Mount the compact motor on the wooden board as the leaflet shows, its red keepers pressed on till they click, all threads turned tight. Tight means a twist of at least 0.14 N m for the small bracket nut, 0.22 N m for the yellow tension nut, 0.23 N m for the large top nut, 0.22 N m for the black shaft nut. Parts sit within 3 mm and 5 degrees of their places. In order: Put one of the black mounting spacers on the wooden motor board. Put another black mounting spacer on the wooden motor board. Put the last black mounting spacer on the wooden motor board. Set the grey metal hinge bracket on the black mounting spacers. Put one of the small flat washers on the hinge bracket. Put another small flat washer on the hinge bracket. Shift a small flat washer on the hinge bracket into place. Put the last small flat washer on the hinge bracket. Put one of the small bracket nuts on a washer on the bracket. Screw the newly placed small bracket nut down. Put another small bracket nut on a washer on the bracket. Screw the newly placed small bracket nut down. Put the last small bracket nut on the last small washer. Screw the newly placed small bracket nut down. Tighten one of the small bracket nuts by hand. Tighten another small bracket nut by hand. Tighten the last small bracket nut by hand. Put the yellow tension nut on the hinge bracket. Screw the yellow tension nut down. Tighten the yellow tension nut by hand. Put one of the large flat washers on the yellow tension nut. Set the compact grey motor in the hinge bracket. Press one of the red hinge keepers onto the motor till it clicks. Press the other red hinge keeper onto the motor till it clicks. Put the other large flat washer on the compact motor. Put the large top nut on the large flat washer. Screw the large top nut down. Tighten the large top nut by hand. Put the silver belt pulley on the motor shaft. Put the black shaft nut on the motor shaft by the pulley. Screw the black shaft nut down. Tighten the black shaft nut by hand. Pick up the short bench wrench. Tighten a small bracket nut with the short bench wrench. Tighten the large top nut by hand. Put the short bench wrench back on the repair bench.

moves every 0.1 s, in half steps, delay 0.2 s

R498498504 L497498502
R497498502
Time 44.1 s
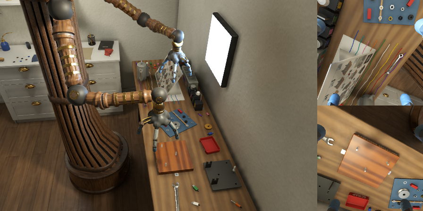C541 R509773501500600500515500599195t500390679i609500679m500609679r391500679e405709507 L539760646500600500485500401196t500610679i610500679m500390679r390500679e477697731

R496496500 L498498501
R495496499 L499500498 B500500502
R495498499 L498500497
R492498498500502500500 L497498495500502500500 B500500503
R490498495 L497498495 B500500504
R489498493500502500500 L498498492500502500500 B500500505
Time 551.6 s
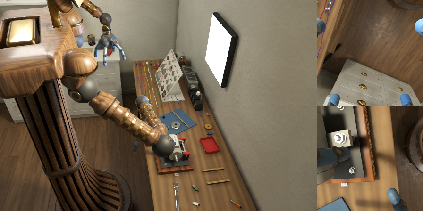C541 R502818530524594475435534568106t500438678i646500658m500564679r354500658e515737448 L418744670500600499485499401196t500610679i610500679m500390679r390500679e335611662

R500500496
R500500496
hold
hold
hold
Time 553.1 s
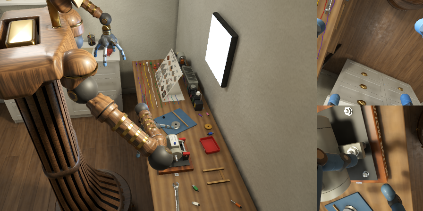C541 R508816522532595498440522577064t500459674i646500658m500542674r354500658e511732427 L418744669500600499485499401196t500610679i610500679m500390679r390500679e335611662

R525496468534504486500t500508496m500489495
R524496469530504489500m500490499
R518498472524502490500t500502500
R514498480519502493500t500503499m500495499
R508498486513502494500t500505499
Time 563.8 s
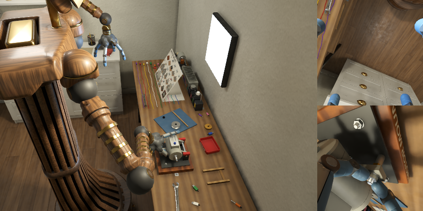C541 R518820513545584531443500582013t500485664i646500657m500519663r354500658e491725394 L418744669500600500485500401196t500610679i610500679m500390679r390500679e335611662

Rt500521479i493500506m500464467r508500506
Rt500523477i492500506m501463463r508500506
Ri492500506r508500506
Ri492500506r508500505
Ri492500505r508500505
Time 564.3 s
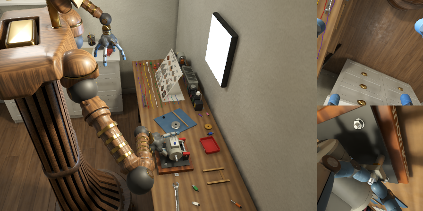C541 R518820513545584531443500582010t500487662i638500664m499517663r363500664e491725394 L418744669500600499485500401196t500610679i610500679m500390679r390500679e335611662

Ri492500505r508500505
Ri492500505r508500505
Ri492500505
Ri491500505
hold
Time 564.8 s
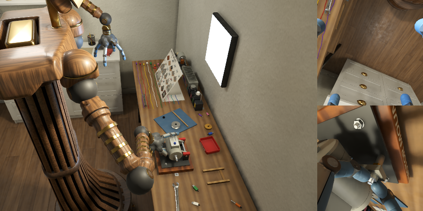C541 R518820513545584531443500582010t500487662i626500672m499517663r365500665e491725393 L418744669500600499485500401196t500610679i610500679m500390679r390500679e336611662

hold
R499500498500514500500
R499500498500530500500i498500501r508500505
R497500499500536500500
R497500499497536499500t500524476r508499505
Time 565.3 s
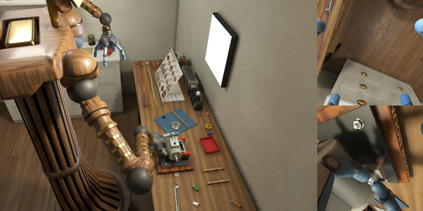C541 R518820513547584528449499586010t500487662i618500676m500517663r366501666e488731395 L419744669500600499485500401196t500610679i610500679m500390679r390500679e335611662

R498500501498534501500
R498500501500536500500r507499505
R498500501500536500500e463562539
R498500501500536500500r508500505
R498502501500536500500
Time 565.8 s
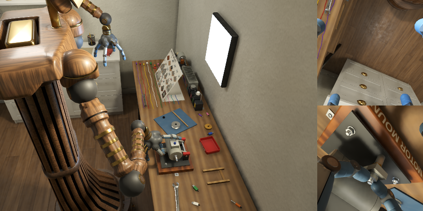C541 R518820513554584511480500598010t500487663i617500677m500516663r370500669e479747404 L419744669500600500485500401196t500610679i610500679m500390679r390500679e336611662

R499502503500536500500
R499502503501536502500
R499502503503534501500
R499502503503522501500
Rm500464463r508496505
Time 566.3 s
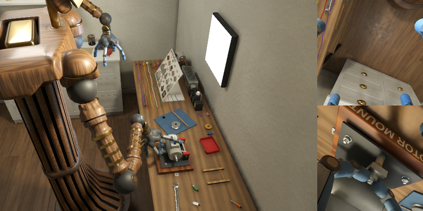C541 R518820513554584492513501599010t500486663i617500677m500516663r368503668e471759415 L418744669500600500485500401196t500610679i610500679m500390679r390500679e336611662

hold
hold
R500502500503514501500
R499502503503526501500
R499502503503530501500
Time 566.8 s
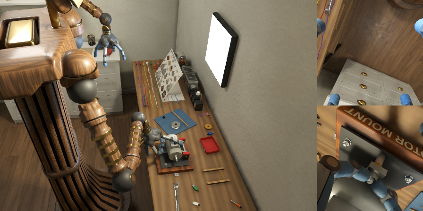C541 R518820513554583489518501598010t500486663i617500677m500516663r368504668e470760417 L418744669500600500485500401196t500610679i610500679m500390679r390500679e336611662

R499502503503530501500t500525474r508496505e467536546
R500502504503530501500
R500502504503528501500r508500505
R501502502503518501500r509500504
Rt500526473r509500504
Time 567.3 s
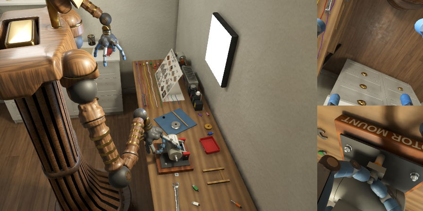C541 R518819512549583475544501590010t500486664i617500677m500515663r374500672e463770429 L418744669500600500485500401196t500610679i610500679m500390679r390500679e336611662

hold
hold
R501504502t500515487m499480483r501500501
Rt500499500m500499500r499500500
Rm500501500
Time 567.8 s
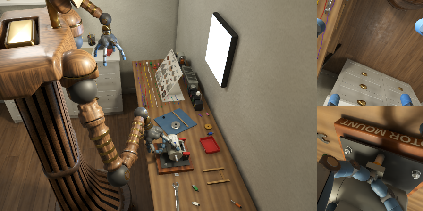C541 R518819513549583474547500588009t500486664i617500677m501515663r382500675e462770429 L418744669500600500485500401196t500610679i610500679m500390679r390500679e336611662

Rt500498500m500502500r501500500
Rt500498500m500504500
Rt500498500m500505501
Rt500494499i512500493m499510501r490500495
Rt500494499i517500490m498512502r486501492
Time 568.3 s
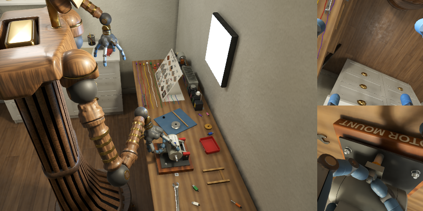C541 R518820513548584474548500588013t500482664i617500677m502514661r381499675e462770430 L418744669500600499485499401196t500610679i610500679m500390679r390500679e336611662

Rt500496499i517500490m498512503r478501486
Rt500499500i516500489m497512504r485500490
Rt500501500i513500490m496512505r490500492
Rm496512505r495500496
Rt500501500i505500496m495512506r496500497
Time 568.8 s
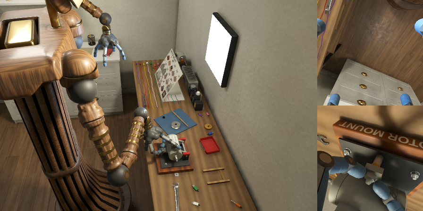C541 R517820513548584474548500588023t500477663i641500662m502519660r358500661e462770430 L418744669500600500485500401196t500610679i610500679m500390679r390500679e336611662

Rm495512507
Ri501500499m494513507
R506500499500500500500
R506500499500494500500m493513507
R506498499500488500500i502500498m493514507
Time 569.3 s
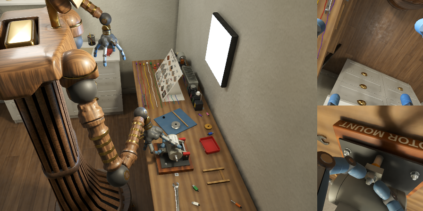C541 R517820513548584474547500588023t500478663i644500659m502521661r354500658e462770429 L418744669500600499485500401196t500610679i610500679m500390679r390500679e336611662

R506498499500482500500
R506500499500474500500i503500497
R506500499500468500500m494511505
R503500498501466502500m495508504
R502498496501466502500m497505502e523462453
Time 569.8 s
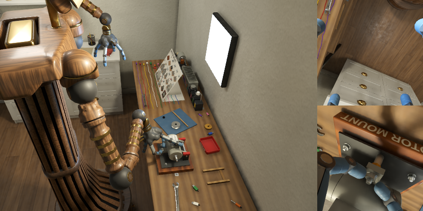C541 R518820513553583485527500596031t500478663i644500660m498528666r354500658e468764420 L418744669500600499485499401196t500610679i610500679m500390679r390500679e336611662

R501498497501466502500m499501500
R498498497501466502500m503494497
R497498495500466500500m504491496
R499498494502464499500m504491496
R500498496503464501500
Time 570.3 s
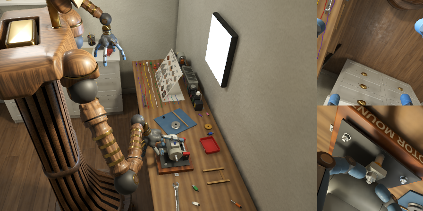C541 R518820513555584500498501600032t500478663i644500660m497529666r354500658e474755410 L419744669500600499485499401196t500610679i610500679m500390679r390500679e336611662

R501498497501464502500
R500500496501466502500
R501500495500466500500
R501498495500466500500
R501498497501470502500e525450476
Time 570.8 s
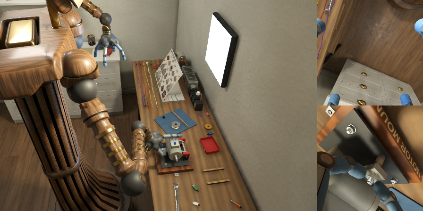C541 R518820513551584518466501594025t500478663i644500660m500523663r354500658e483740400 L419744669500600499485499401196t500610679i610500679m500390679r390500679e335611662

R499498498503478501500
R500498496503484501500
R500498496500490500500
R499500498500496500500
hold
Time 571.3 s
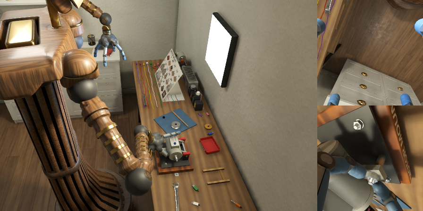C541 R518820513546584530445500584025t500478663i644500660m500522663r354500658e490727394 L418744669500600500485500401196t500610679i610500679m500390679r390500679e335611662

hold
Rt500505500i502500498m500495500
hold
Rt500505500m500495500
Rt500505500i503500497m500500499
Rt500505500m500500499
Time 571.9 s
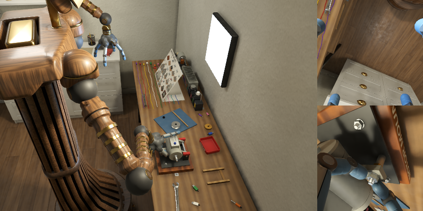C541 R518820513546584530445500583017t500482663i643500661m500519663r354500658e490727394 L418744669500600500485500401196t500610679i610500679m500390679r390500679e335611662

Rt500505500
Rt500504496i503500497m500492495
Rt500513488i500500499m500477482r503500503
Rt500521479i497500503m500466468r507500506
Rt500522478i494500504m501464464r509500508
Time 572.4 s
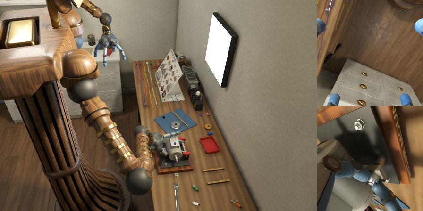C541 R518820513546584530445500583010t500488662i641500662m499518662r355500658e490727394 L419744669500600500485500401196t500610679i610500679m500390679r390500679e335611662

Rt500523478i494500504r508500506
Ri493500505r509500506
Ri492500505r507500505
Rt500523477i492500505r507500505
Ri493500504
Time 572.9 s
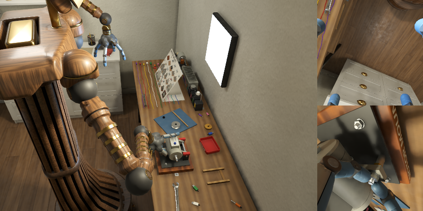C541 R518820513546583530445500583010t500488662i631500670m500517663r364500666e489727394 L418744669500600500485500401196t500610679i610500679m500390679r390500679e335611662

Ri493500504
hold
Ri495500502r507500505
hold
Ri497500501
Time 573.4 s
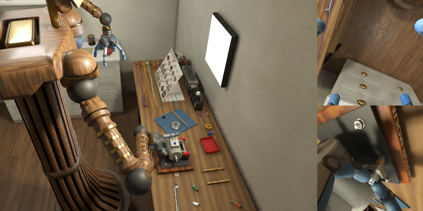C541 R518820513546583530445500583010t500488662i620500675m500517663r364500666e489727394 L418744669500600499485500401196t500610679i610500679m500390679r390500679e336611662

Ri496500501
R499500498499508503500
R499500498499522503500
R497500499498532501500
R498500501498536501500
R498500501499536503500
R498502501499536503500
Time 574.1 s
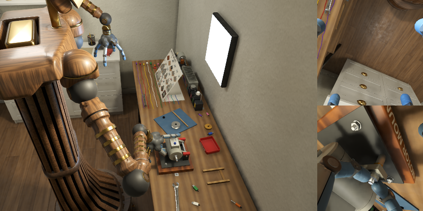C541 R518820513551583522460501591010t500487663i615500677m501517663r366501668e484737398 L418744669500600500485500401196t500610679i610500679m500390679r390500679e335611662

R498502501499538503500
R498502501501538502500t500525475m497465464
R498502501502536503500
R498504501502536503500
R498504501501536502500e463554551
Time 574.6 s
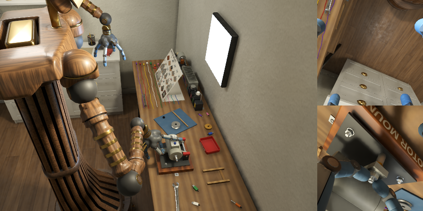C541 R519819513555583504492501600010t500486664i615500677m503516662r368501669e476752408 L418744669500600500485500401196t500610679i610500679m500390679r390500679e336611662

R498504501501538502500t500526473m493466466
R498504501502530503500
R496506500502516503500
R495506499t501527471m491468468
hold
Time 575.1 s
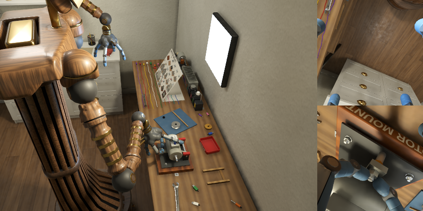C541 R519819513554583488519502598009t500485665i615500677m506514661r368507669e470762418 L418744670500600499485499401196t500610679i610500679m500390679r390500679e336611662

hold
Rt500515486m496482486r500497500
Rt500499500m500499500r499500500
Rm500501500
Rt500498500m500502500
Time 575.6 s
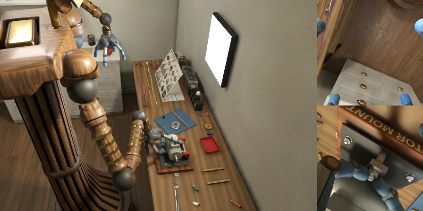C541 R519819513554583487520502598009t500485665i615500677m506514661r368507669e470762419 L418744669500600499485500401196t500610679i610500679m500390679r390500679e336611662

Rt500498500m501502500r501500501
Rt500497499i502500499m500503500
Rt500493498i514500493m498508501r496496498
Rt500494497i517500491m496507501r497495498
Rt500497498i521500488m496504501r489494490
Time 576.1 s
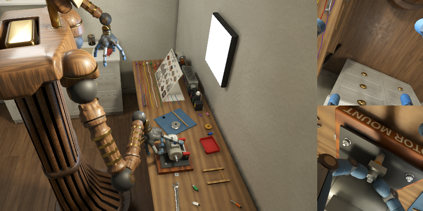C541 R519819513553584488521501598020t500479665i619500675m505519661r364507666e469762418 L418744669500600499485499401196t500610679i610500679m500390679r390500679e336611662

Rt500501499i514500491r490494491
Rt500502500i512500491r491494492
Ri508500494
Rr496500496
Ri502500498r500502500
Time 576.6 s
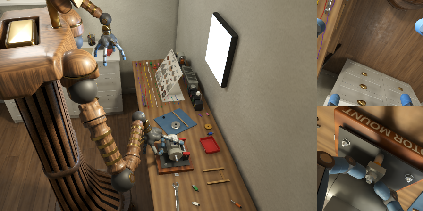C541 R518820513553584488522501598026t500477663i642500661m501523662r355498658e469762418 L418744669500600499485500401196t500610679i610500679m500390679r390500679e335611662

Ri501500499
Ri503500497r501501501
Rm499499501
R498498501
hold
hold
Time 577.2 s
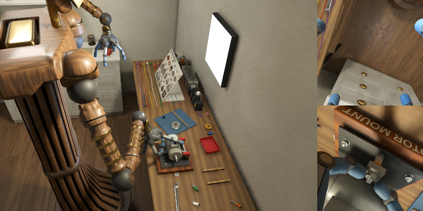C541 R518820513553584488522500598025t500478663i644500660m500522663r353500657e469762419 L418744669500600499485499401196t500610679i610500679m500390679r390500679e336611662

hold
R498500497500496500500
R498500497500490500500
R497500495502484499500
R497500495502480499500
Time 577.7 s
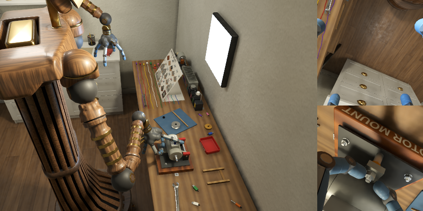C541 R518820514553584490518501598025t500478663i643500660m500522663r354500657e470761417 L418744669500600499485499401196t500610679i610500679m500390679r390500679e336611662

R496500493502478499500
R496500493500480500500
R497500495500484500500
R498500497501488502500
hold
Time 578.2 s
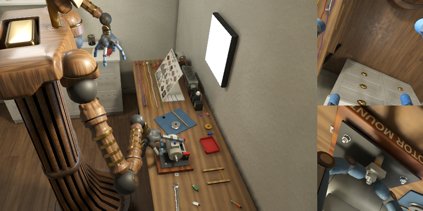C541 R518820513555584500500500600025t500478663i643500660m500522663r354500657e475754410 L418744669500600499485500401196t500610679i610500679m500390679r390500679e336611662

hold
hold
Rt500503500i503500498m500497500
Rt500505500m500495500
Rt500505500m500494499
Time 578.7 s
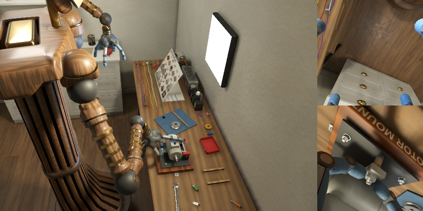C541 R518820513554584501498500600023t500478663i644500659m500521663r354500657e475753408 L418744669500600499485499401196t500610679i610500679m500390679r390500679e335611662

Rt500505500m500494499
Rt500501500m500499500
Rt500509493i497500503m500485489r503500502
Rt500518483i493500506m500472474r506500505
Rt500524477i492500506m500465463r508500506
Ri492500506r508500506
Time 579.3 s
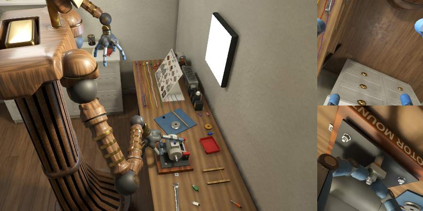C541 R518820513554584501498500600013t500483663i645500658m500516663r355500658e475753408 L418744669500600499485499401196t500610679i610500679m500390679r390500679e336611662

Rt500524478i492500506m500464463r508500506
Ri492500505r508500505
Ri492500505m501464462r508500505
Ri492500505r508500505
Ri492500505r508500505
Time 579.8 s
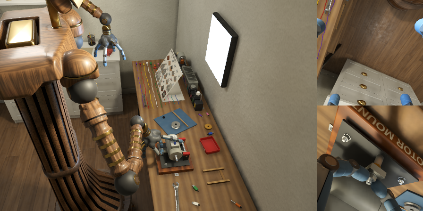C541 R518820513554584501498500600012t500484662i633500668m499516663r366500666e475753408 L418744669500600499485500401196t500610679i610500679m500390679r390500679e336611662

Ri491500505
Ri491500504r508500505
hold
hold
R499498498500514500500
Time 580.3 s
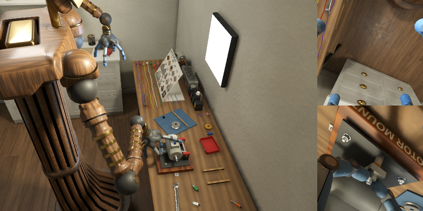C541 R518820513554584501498500600012t500484662i618500676m500516663r367500667e475753408 L418744669500600499485499401196t500610679i610500679m500390679r390500679e336611662

R500498500500530500500
R498500501500536500500i499500501r508499505e463550551
R496500500500536500500
R496502500502538499500
R496502500503536501500
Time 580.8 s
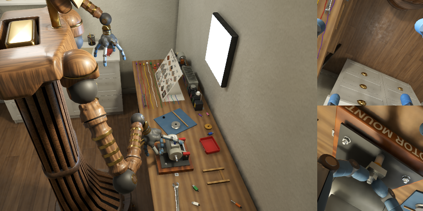C541 R518820513554584490517500598011t500484663i616500676m502515663r368502668e469761418 L419744669500600500485500401196t500610679i610500679m500390679r390500679e336611662

R496502500503522501500m497465462r508497505
hold
R496502500501502502500t500524477r508500505
hold
Rt500519484m498471473r506500503
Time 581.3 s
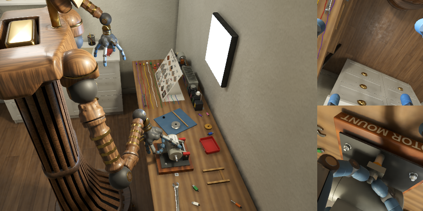C541 R518820513552583480536500593011t500485662i616500677m502516663r372500670e465766424 L419744669500600499485500401196t500610679i610500679m500390679r390500679e336611662

Rt500507495m499489492r501501500
Rt500499500m500501500r498501499
Rr498501499
Rt500498500m500502500
Rt500498500m500503500
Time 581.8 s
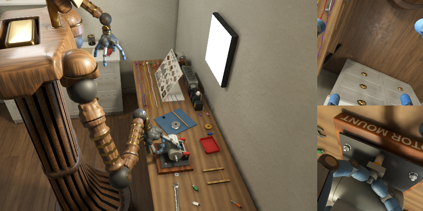C541 R518820513551584480537500593013t500483663i616500677m501516663r372499670e465767424 L418744669500600499485499401196t500610679i610500679m500390679r390500679e336611662

Rt500495500i506500497m500506500r498501498
Rt500494500i516500491m499505500r491501494
Rt500496500i517500490r488502492
R498498497500500500500t500499500i516500490r488501491
Rt500501500i513500491r492500493
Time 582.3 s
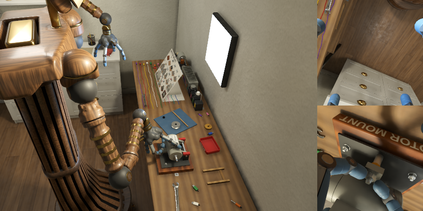C541 R518820513551584480537500593025t500477663i626500672m501522663r365499666e465767425 L418744669500600499485499401196t500610679i610500679m500390679r390500679e336611662

Ri511500492r495500496
Ri508500493
Ri505500496
hold
hold
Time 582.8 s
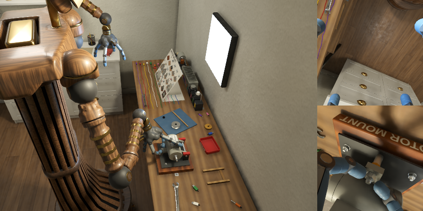C541 R517820513551584480537500593025t500477663i644500659m501522663r354500657e465767424 L418744669500600499485500401196t500610679i610500679m500390679r390500679e336611662

R499500498500494500500
R498500497500488500500
R500500496500482500500
R500500496500476500500
R500500496503468501500e522466456
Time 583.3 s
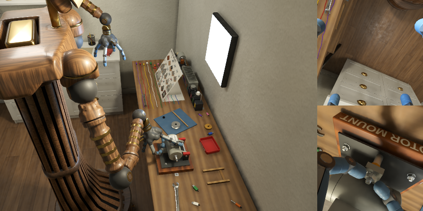C541 R517820513552584482533500595025t500477663i646500658m501522663r354500658e466765423 L418744669500600499485499401196t500610679i610500679m500390679r390500679e336611662

R500498496503466501500
R499498494500468500500
R498498497500474500500
R498500497501480502500
R499500498501486502500
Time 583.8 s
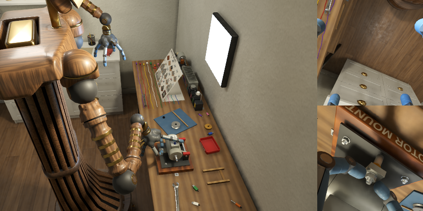C541 R518820513555583498503500600025t500477663i646500658m500522663r354500658e474754410 L418744669500600499485500401196t500610679i610500679m500390679r390500679e336611662

hold
hold
hold
Rt500505500m500495500
hold
Rt500505500m500495500
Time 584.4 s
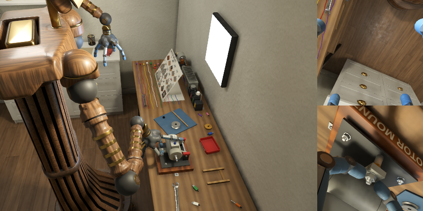C541 R518820513554584503495500600025t500478663i646500658m500522663r354500658e476752408 L418744669500600499485499401196t500610679i610500679m500390679r390500679e335611662

Rt500505500m500495500
Rt500505500m500495500
Rt500504497m500493495
Rt500514488i496500503m500478481r503500503
Rt500522478i493500506m500467465r507500506
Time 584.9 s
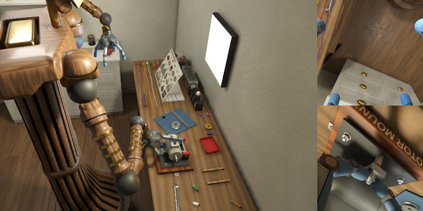C541 R517820513554584503495500600013t500484664i646500658m500517664r354500658e476752407 L418744669500600499485500401196t500610679i610500679m500390679r390500679e336611662

Rt500524476i492500506m500465462r508500507
Rt500526476i492500506m500463461r508500506
Ri492500506r508500506
Rt500525476i492500505r508500506
R499500498i492500505r508500505
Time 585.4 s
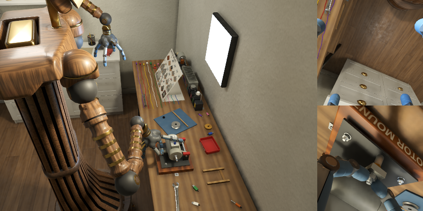C541 R518820513554584503495500600012t500485663i636500666m500516663r364500666e476752408 L418744669500600499485500401196t500610679i610500679m500390679r390500679e336611662

Ri492500505
Ri492500505r506500504
Ri491500505r508500505
hold
hold
